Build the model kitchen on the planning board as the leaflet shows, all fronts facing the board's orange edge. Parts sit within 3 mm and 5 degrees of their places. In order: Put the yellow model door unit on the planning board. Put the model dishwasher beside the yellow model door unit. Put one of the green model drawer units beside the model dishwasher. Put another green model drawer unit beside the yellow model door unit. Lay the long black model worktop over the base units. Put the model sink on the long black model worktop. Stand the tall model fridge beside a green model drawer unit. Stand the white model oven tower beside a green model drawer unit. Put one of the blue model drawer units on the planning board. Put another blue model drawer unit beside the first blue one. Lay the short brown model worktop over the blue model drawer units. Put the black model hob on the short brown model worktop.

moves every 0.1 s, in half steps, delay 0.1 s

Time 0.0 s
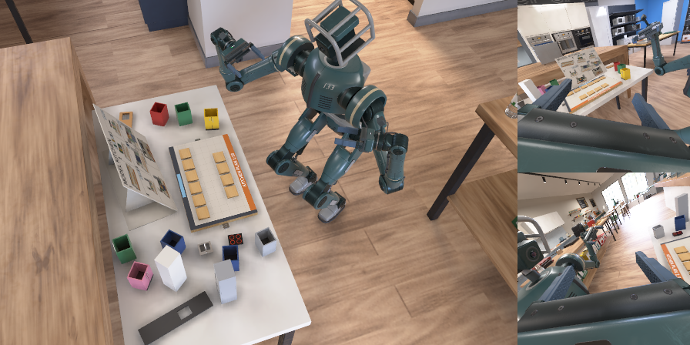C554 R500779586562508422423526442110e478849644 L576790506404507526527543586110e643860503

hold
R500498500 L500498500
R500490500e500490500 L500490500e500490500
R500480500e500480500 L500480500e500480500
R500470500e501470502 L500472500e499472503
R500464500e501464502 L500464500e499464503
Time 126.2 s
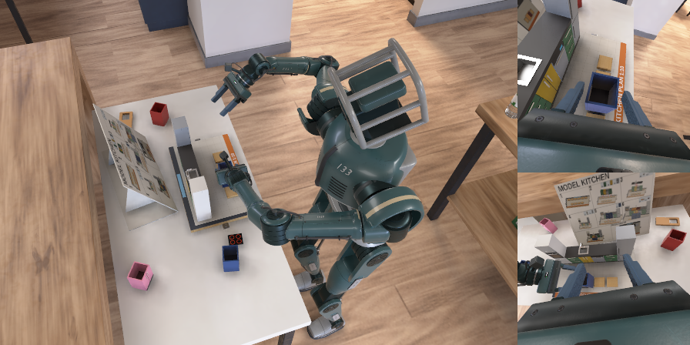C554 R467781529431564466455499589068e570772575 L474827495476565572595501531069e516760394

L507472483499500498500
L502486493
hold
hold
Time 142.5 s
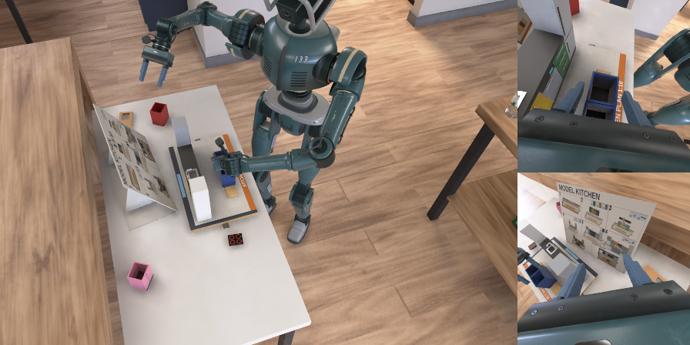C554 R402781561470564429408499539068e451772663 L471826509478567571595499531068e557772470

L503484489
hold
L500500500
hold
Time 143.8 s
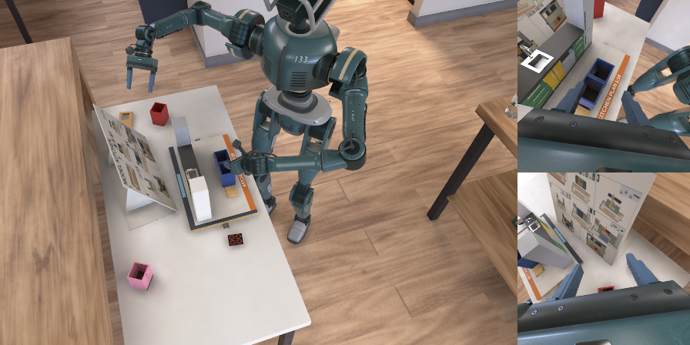C554 R384800569488574434402500518079e443769659 L485816495455567559579500561068e584764462

R435572532516478499500e453478465 L552472458501464502500
R435574532516478499500e452472461 L552474458503464501500
R438578530515480500500e445460455 L551474456502464499500
R442582529515480500500e442446445 L551472456502464499500
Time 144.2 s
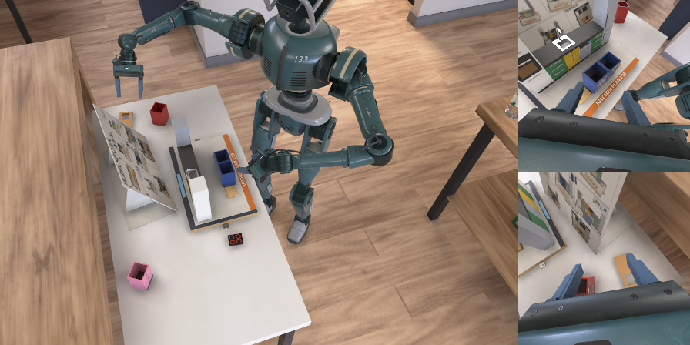C554 R372814575499581441400501503079e435765653 L495811487441566547562500578068e599759462

R445584526513482500500e439440429 L551472456501464502500
R453588524511486503500 L553474456500464500500
R462590519509490503500e447468406 L555474455500464500500
R476576512505494503500 L553472456500464500500
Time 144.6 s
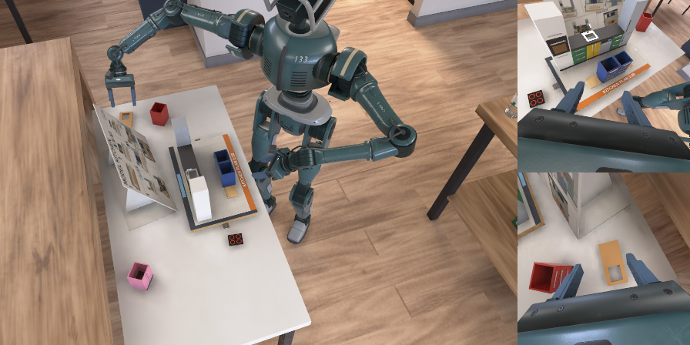C554 R360834581506586449400501490079e419752633 L508804477429566526536501593068e620752469

R490558503503498501500e481514454 L554474458500464500500e538488519
R498530501 L554474458501464502500e565480540
R501512502 L557474456501462502500
L557474456502464499500
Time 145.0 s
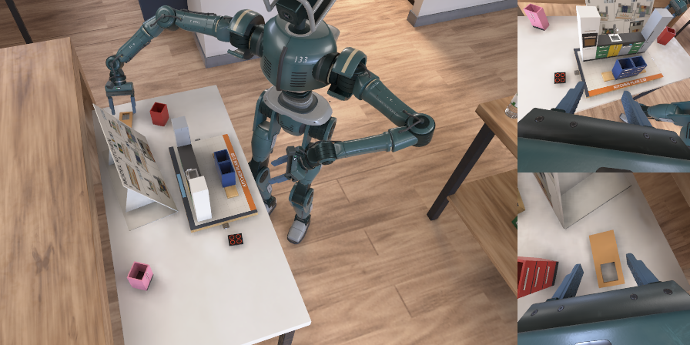C554 R359842582506586450401500489079e416753626 L519798467424565506508501600068e634749477

L557476454502464499500
L557474454500464500500
L557474456500464500500
L557476456500464500500
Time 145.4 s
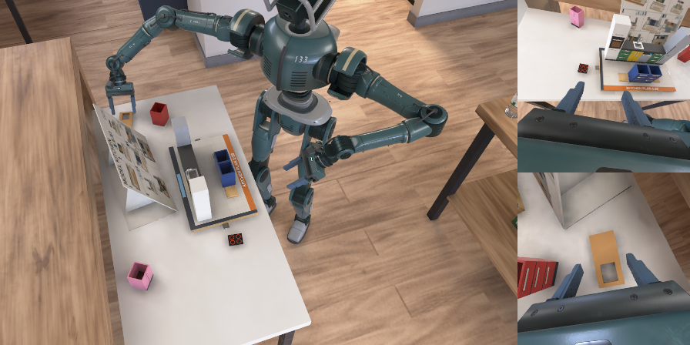C554 R359842582506587450401500489079e416753626 L532793457425565486481500598068e645750487

L557476454500464500500
L557476454500464500500
L557476456500464500500
L559474456500462500500
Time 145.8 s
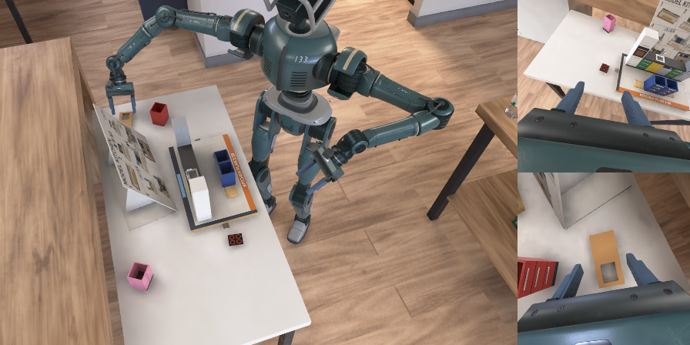C554 R359842582506587450401500489079e416753626 L544787448431564466455500589068e651751496

L559474456500462500500
L559474456500464500500
L558476458500466500500
L548482466499472498500
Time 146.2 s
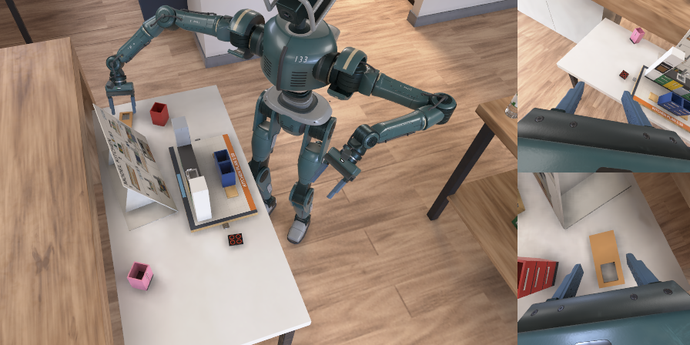C554 R359842582506587450401500489079e416753626 L556782439441564450435500576068e654752501

L534486476499480498500
L518492486502488499500
hold
L500500500
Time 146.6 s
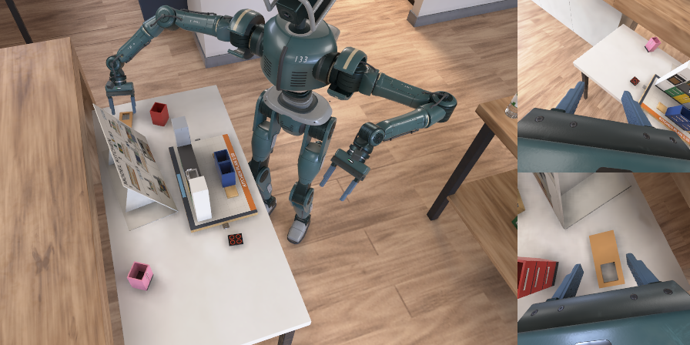C554 R359842582506587450401500489079e416753626 L562780435448564443426499567068e655752503

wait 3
L500502500
hold
L501502502
hold
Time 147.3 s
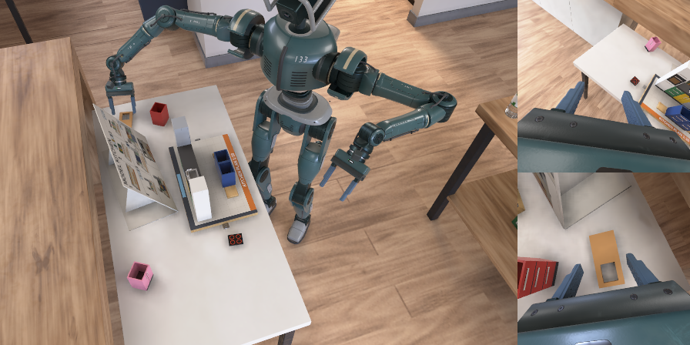C554 R359842582506587450401500489079e416753626 L562780435448564444426499567068e655752503

hold
hold
R498520488e497516484
R498540480e490530468
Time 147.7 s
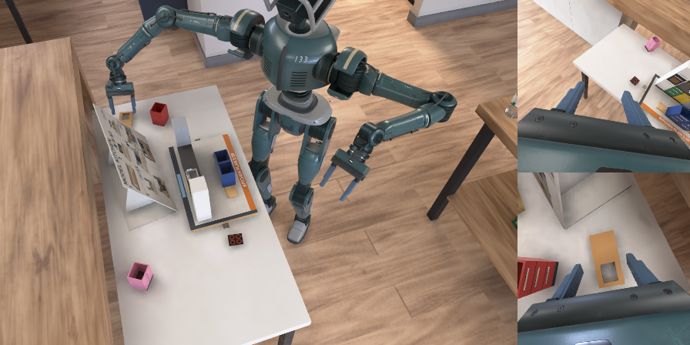C554 R359842581506586450401500489079e416753626 L562780435448564444426499567068e656752503

R500546479e491532467 L497500499e497508499
R501534483e494524475
R502526487e497522484
R501520489
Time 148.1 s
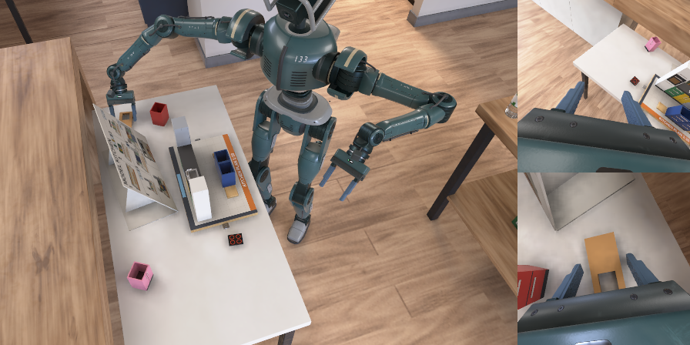C554 R359851577506586450401500489079e415760619 L562780435448564443426499567068e655753503

R500514494499500498500
hold
hold
hold
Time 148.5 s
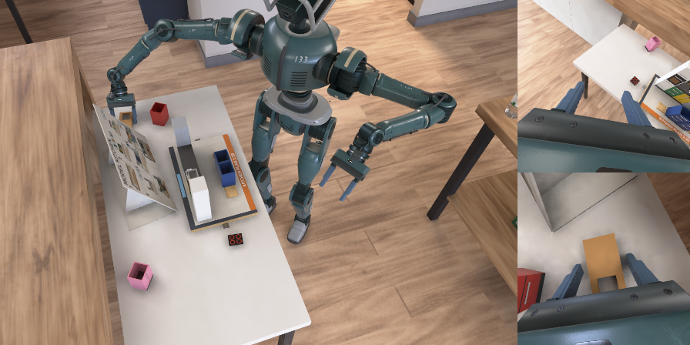C554 R359853576507586450401501489079e415762618 L562780435448564444426499567068e655753503

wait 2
R501500502501500502460
R501500502501500502460
R502500499500500500460
R501500497499500498460
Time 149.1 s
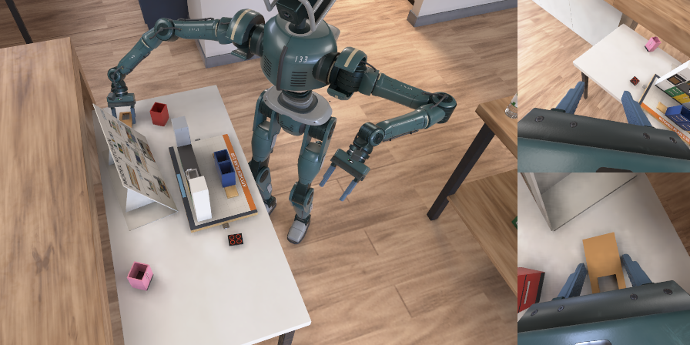C554 R359853576506586450401500489062e415761618 L562780435448564444426499567068e655753503

R499500498499500498460
R500500500500500500490
R500484500500500500490
R500454500500500500490
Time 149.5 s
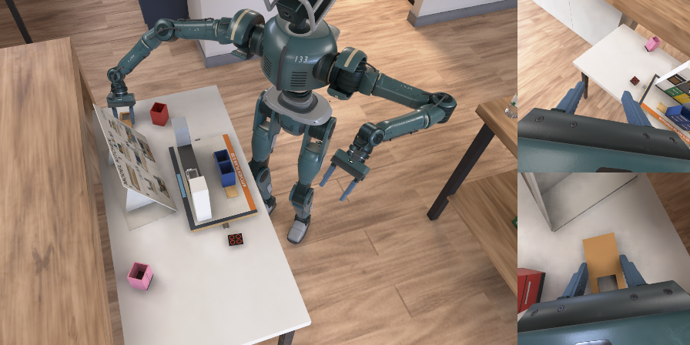C554 R359852576506586450401501489056e415761619 L562780435448564444426499567068e655753503

R500424500
R500404500
R505394496498498501500
R511394490
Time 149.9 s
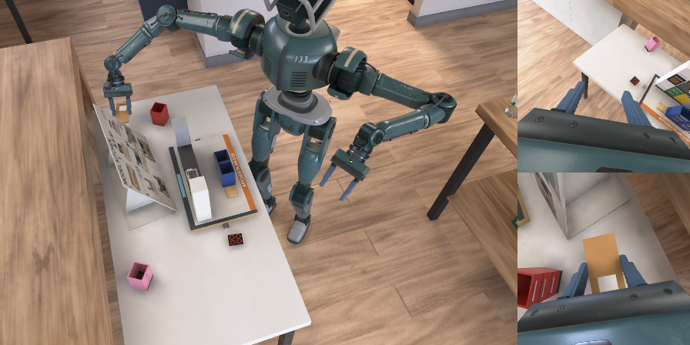C554 R360833576506586450401500489056e418753631 L562780435448564444426499567068e655753503

R520398485500498500500
R531400479
R544408473500498500500
R556416465500496500500
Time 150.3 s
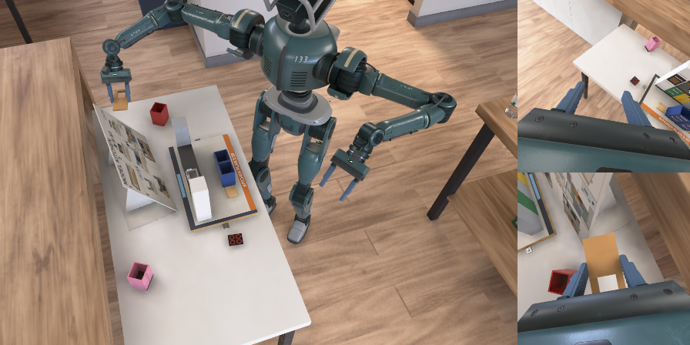C554 R366811571506586450401500488056e424752641 L562780435448564444426499567068e655753503

R566430458
R574442451499496498500
R581456446499496498500
R587466445499494498500
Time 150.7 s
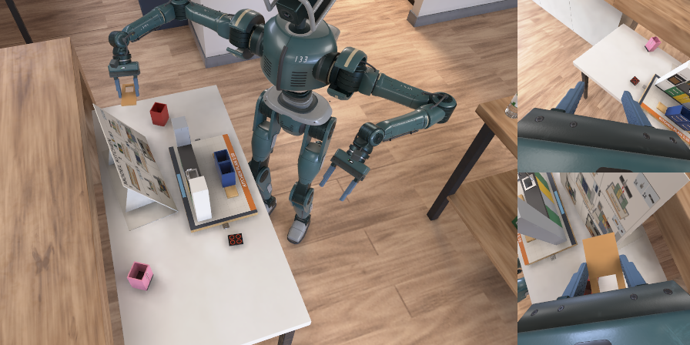C554 R382799561508586450401500485056e427752645 L562780435448564444426499567068e655753503

R589476444
R590484441500496500500
R592488441500494500500
R590488441499494498500
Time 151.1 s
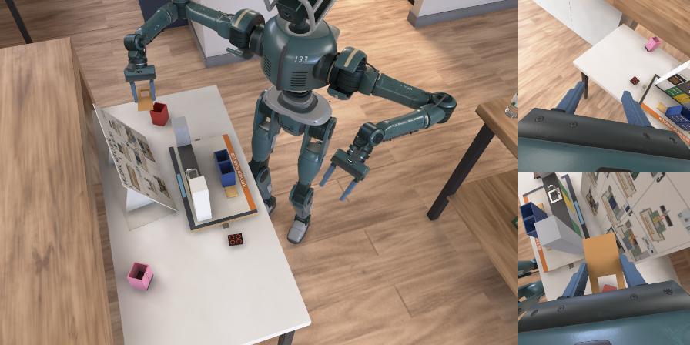C554 R401794549509587451402500482056e426752645 L562780435448564444426499567068e655753503

R592488441499494498500
R592486441
R591488443500496500500
R590488441500494500500
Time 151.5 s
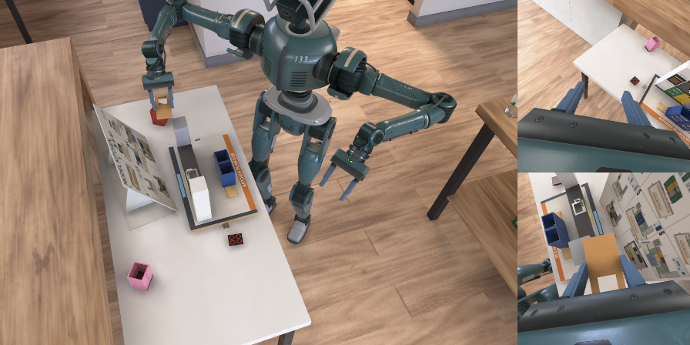C554 R418792538511587451402500479056e423750640 L562780435448564444426499567068e655753503

R590488441499494498500
R592488441499496498500e472480431 Le502500499
R591488443499496498500e474472426
R591490443500496500500e476474413
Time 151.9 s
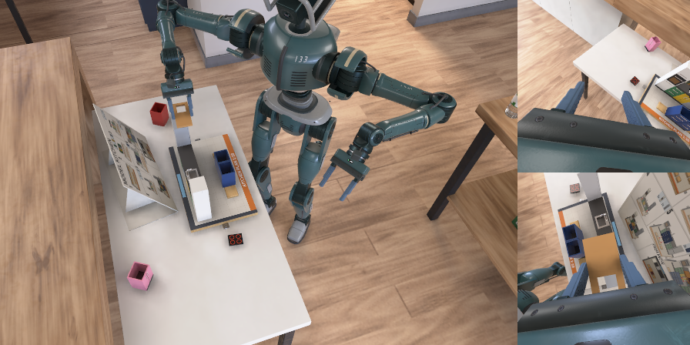C554 R440789523513587452403500475056e415746623 L562780435448564443426500567068e655753503

R589500444500496500500e479480410
R589508444499494498500e487482401
R586520447e493484401
R579534451500496500500e496498404
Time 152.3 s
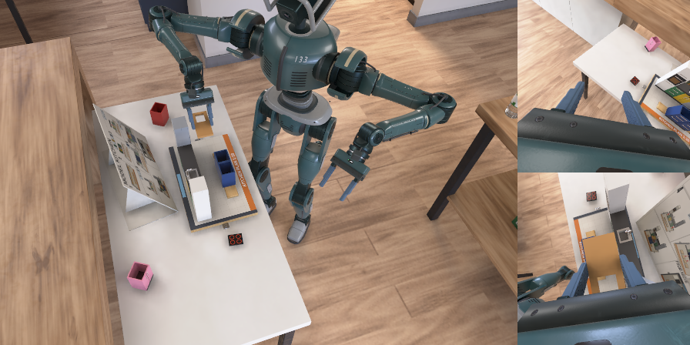C554 R457790513514587452404500472056e412742607 L562780435449564443426499567068e655753503

R565546460e501508418
R551556469499498498500e507514430
R539564477499498498500
R528570483
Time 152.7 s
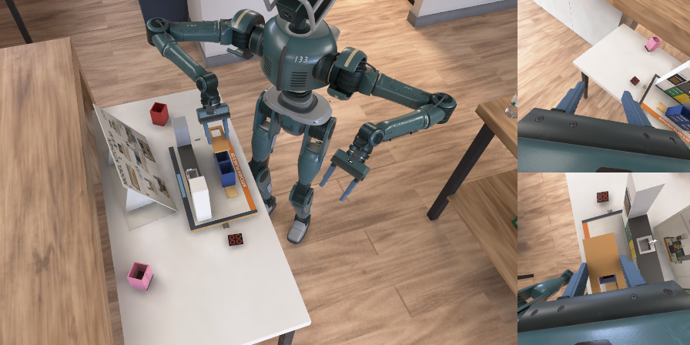C554 R471803504516587453405501470056e413745586 L562780435448564444426499567068e655753503

R517574488
R511576494
R506572498
R503564501
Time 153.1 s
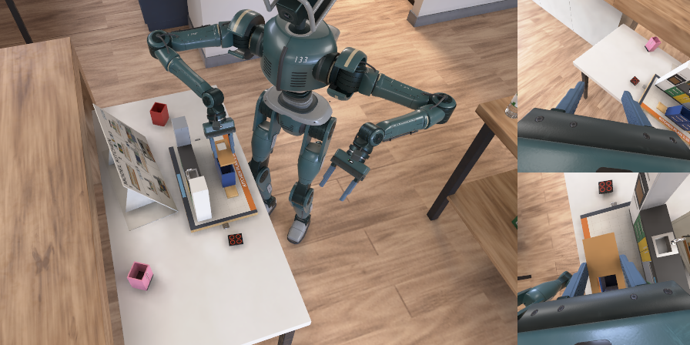C554 R473819502516587453405501470056e414753580 L562780435448564444426499567068e655753503

R501544502e503520495
R498520501e501504497
hold
R500498500500498500500
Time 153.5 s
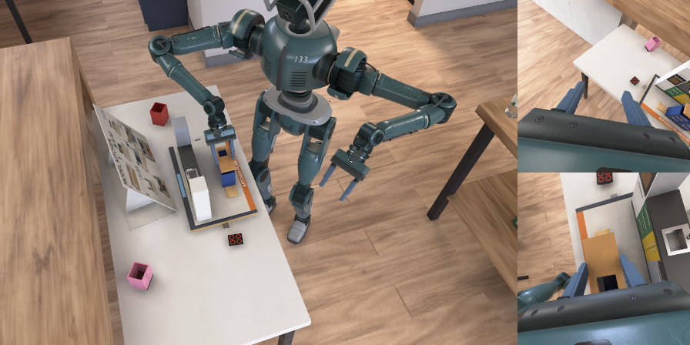C554 R473825502516587452405501470056e414756580 L562780435448564444426499567068e655753503

hold
hold
R499508503501500502500
R497516505
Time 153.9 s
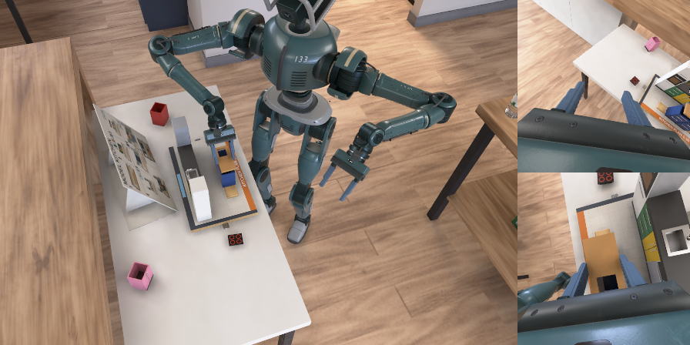C554 R473825502516587453405500469056e414756580 L562780435448564444426499567068e655753503

R497518505501500502500
R497516503
R498514501
R500512500
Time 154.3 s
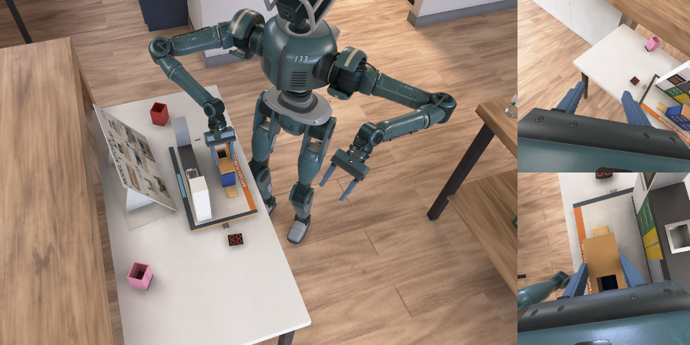C554 R473829503515587453405499469056e415758580 L562780435448564444426499567068e655753503

hold
R500502500
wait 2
R500500500501500502515
hold
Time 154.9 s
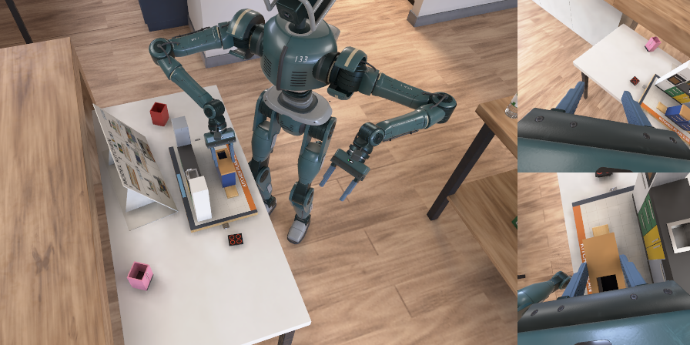C554 R473830503515587453405499469056e415759580 L562780435448564444426499567068e655753503

hold
hold
hold
hold
R498494507
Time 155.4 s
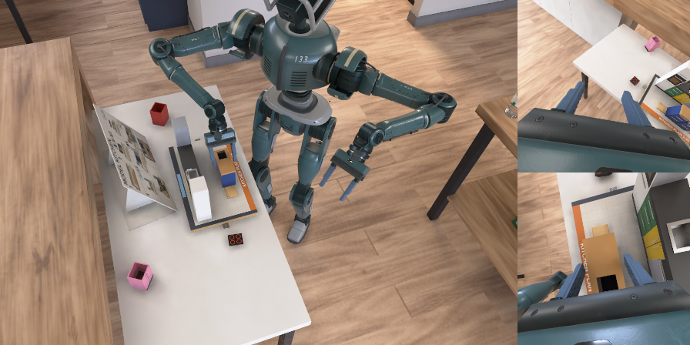C554 R473830503514587453405499469071e415759579 L562780435448564444426499567068e655753503

R495480516
R492468521
R493466523
R493476519
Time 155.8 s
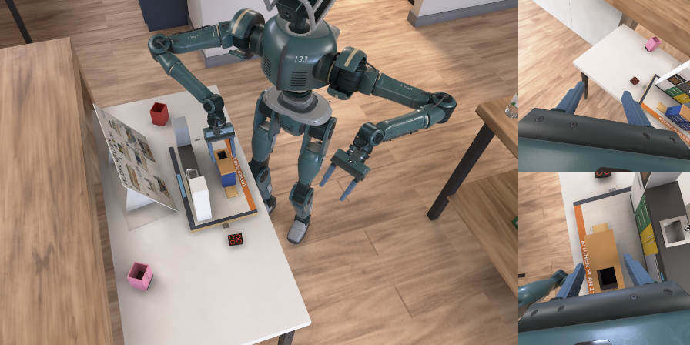C554 R471824507514587453405499469071e413756584 L562780435448564444426499567068e655753503

R497488509
hold
hold
hold
R513482487497502499503e501488485
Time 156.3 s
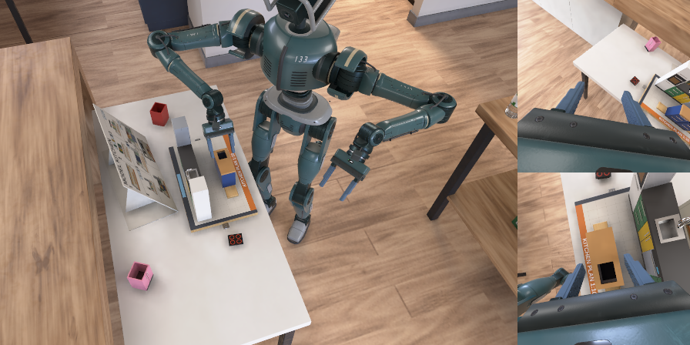C554 R471822508514587453405499469071e413755586 L562780435448564444426499567068e655753503

R531466471495502497500
R553480449492504496500
R568504432488506495500
R574524424488506495500e539544407
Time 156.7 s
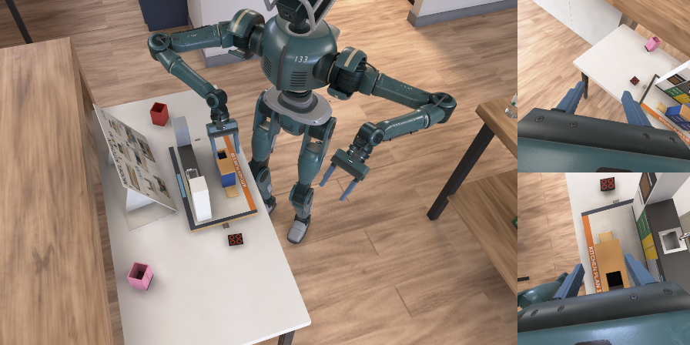C554 R477818502515585450404499471074e415754578 L562780435448564443426499567068e655753503

R569532421486506496500e547542411
R554536413484506497500
R537538406484506495500
R516540398484506495500
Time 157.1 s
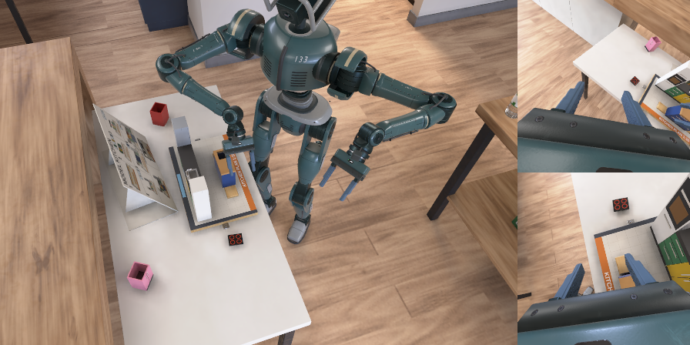C554 R492825482515579440403499475074e426766557 L562780435449564444426499567068e655753503

R498542398484508497500 L500500500
R483542396484508497500e540538468
R474538399484506497500e537528471
R464536402484506497500e538526473
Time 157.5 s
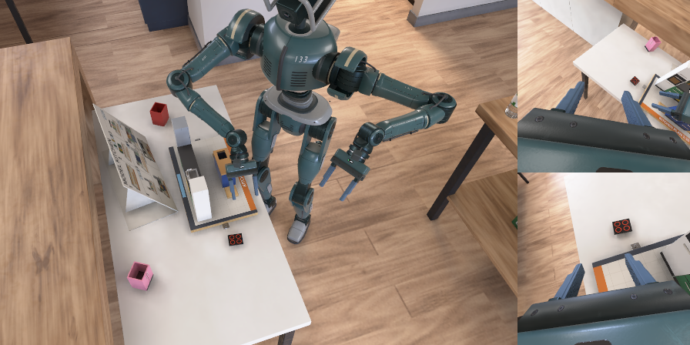C554 R491834460514571431402500481074e435774549 L562780435449564444426499567068e655753503

R459536406487506498500
R462528422489504499500
R470520445491502499500
R483510472
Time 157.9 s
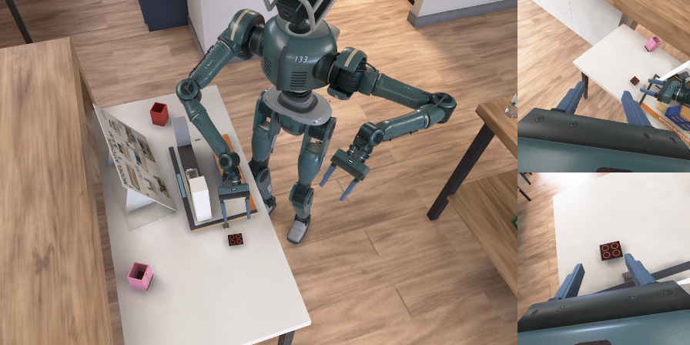C554 R485840443513565425401500484074e442778545 L562780435449564444426499567068e655753503

R491504490
R497502499
hold
hold
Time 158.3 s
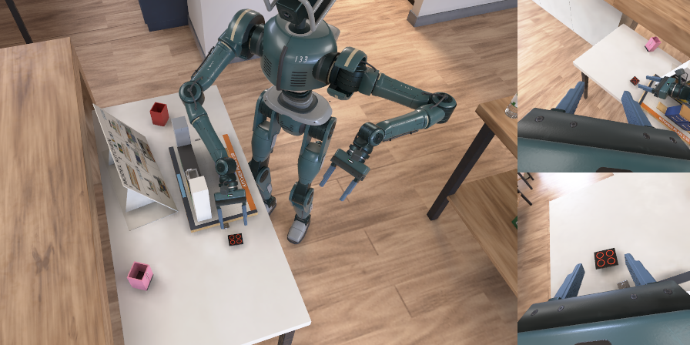C554 R483841439513563424401500484074e444779544 L562780435448564444426499567068e655753503

hold
R503518484
R505536469498502501500
R506538467
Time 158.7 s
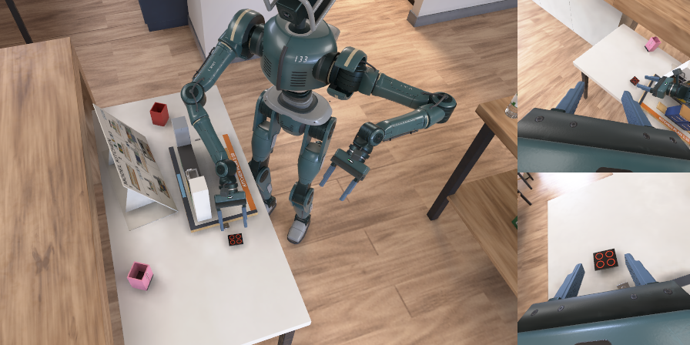C554 R483845436512563423401500484074e448781541 L562780435448564444426499567068e655753503

R503530472
R503524478
R503520484
R503510489
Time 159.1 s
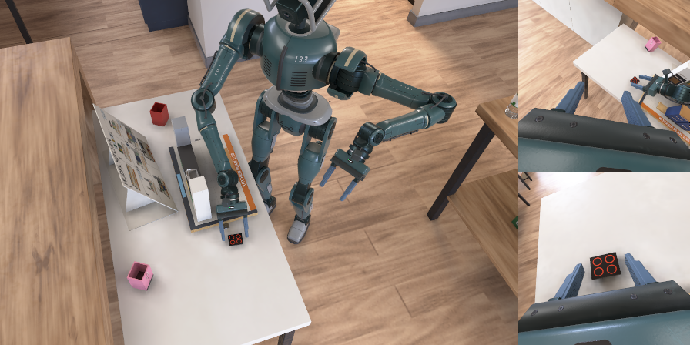C554 R484850431512563423401500484074e454783538 L562780435448564444426499567068e655753503

hold
hold
hold
R498498501501500502500
R499498503501498502460
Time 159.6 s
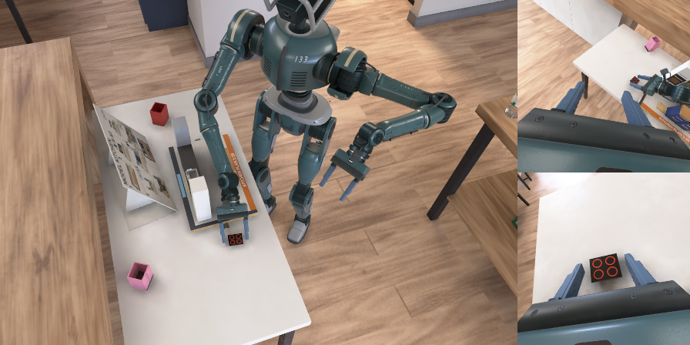C554 R484851430512563423401499485074e457783537 L562780435448564444426499567068e655753503

R499498503501498502460
R500498500500500500460
R500500500500500500460
R500500500500500500460
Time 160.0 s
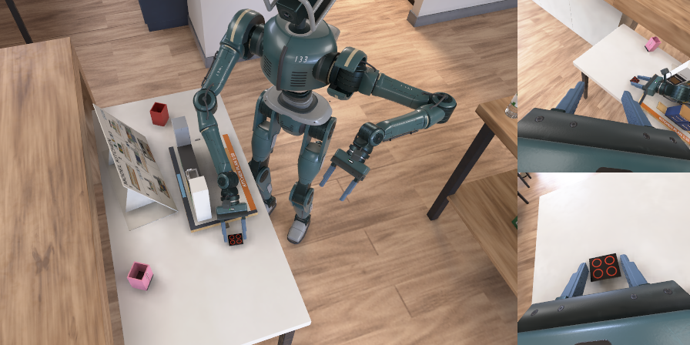C554 R484850431512563423401499484054e456782537 L562780435448564444426499567068e655753503

R500502500500500500490
R500496500502500499490
R500468500502500499490e482474497
R501436502500502500500e465462501
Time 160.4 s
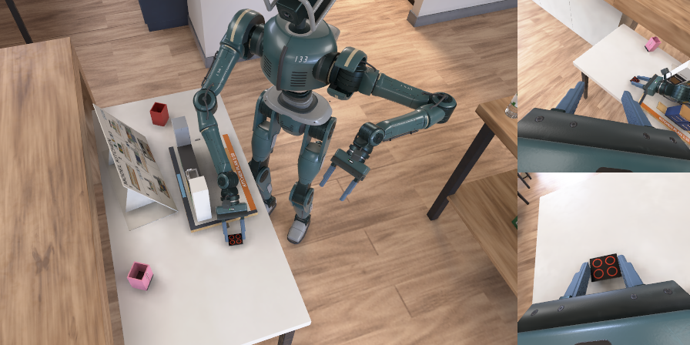C554 R484849431512563424401499484051e455780537 L562780435448564444426499567068e655753503

R497414516500508500500e449460512
R493404530500516500500e442464523
R488410548500526500500e444474529
R484428562500534500500e452486532
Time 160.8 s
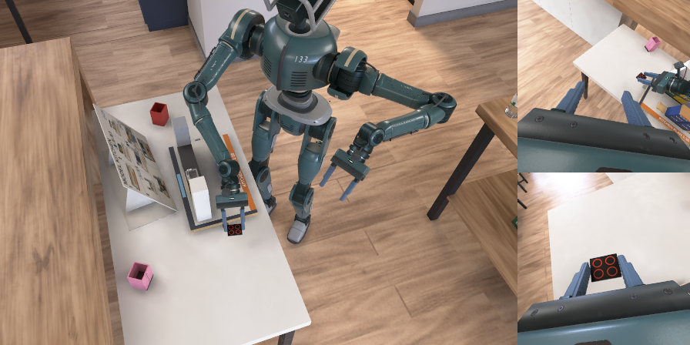C554 R483831435505563423400499492051e443773541 L562780435448564444426499567068e655753503

R482448569500538500500e465498528
R482464573500540500500e474504525
R482478575500540500500e483510520
R482484573500540500500e488512516
